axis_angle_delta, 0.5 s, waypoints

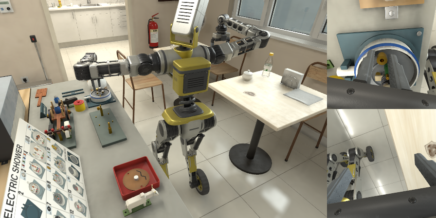R 288 -404 241, 0 0 -100, 0 -100 0, 110. L 353 473 66, 0 0 -100, -19 -98 0, 25. Base. Camera -966 480 697, 79 -29 -54, -34 -94 -1

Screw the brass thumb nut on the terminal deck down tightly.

right position: 0.0 0.0 0.0
left position: -0.1 -0.1 0.0; rotation: 0.00 0.00 1.00 64.8
